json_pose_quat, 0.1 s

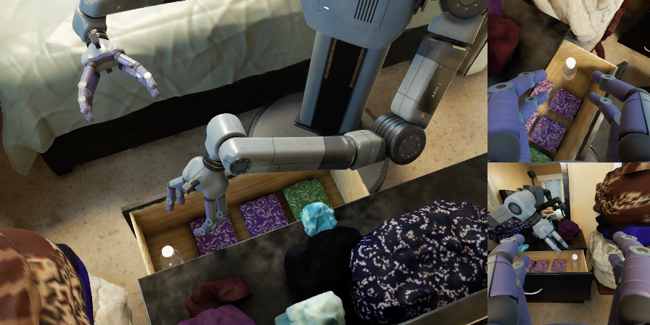R 520 -445 463, 67 74 -7, 74 -67 -4, 151, tips 22 -87 176, 22 87 176, -22 87 176, -22 -87 176. L 674 -186 313, 51 -17 -84, -30 -95 1, 77, tips 22 48 176, 22 -48 176, -22 -48 176, -22 48 176. Camera 1057 123 1548, -42 -18 -89, -41 91 1
{"right": {"position": [0.520, -0.445, 0.463], "rotation": [0.289, -0.675, -0.282, -0.618], "gripper": 0.151, "thumb": [0.022, -0.087, 0.176], "index": [0.022, 0.087, 0.176], "middle": [-0.022, 0.087, 0.176], "ring": [-0.022, -0.087, 0.176]}, "left": {"position": [0.674, -0.186, 0.313], "rotation": [0.049, 0.950, -0.143, 0.275], "gripper": 0.077, "thumb": [0.022, 0.048, 0.176], "index": [0.022, -0.048, 0.176], "middle": [-0.022, -0.048, 0.176], "ring": [-0.022, 0.048, 0.176]}}

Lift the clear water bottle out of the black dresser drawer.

{"right": {"position": [0.520, -0.445, 0.464]}, "left": {"position": [0.688, -0.203, 0.274], "rotation": [0.034, 0.957, -0.129, 0.257]}}
